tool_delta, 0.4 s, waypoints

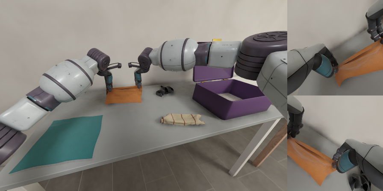R -36 299 725, -2 100 3, -28 -3 96, 0, tips 23 53 151, 30 70 154, 6 65 152. L -237 298 666, -1 100 4, 28 4 -96, 0, tips 22 -52 151, 29 -72 154, 7 -68 152. Base. Head -16 28. Camera 1209, 0 47 88, 100 0 0

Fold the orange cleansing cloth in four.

R499501481500500500500t501519492i499483493m500498499 L500499480500500500500t502481492i500514495m499502499 B500500500
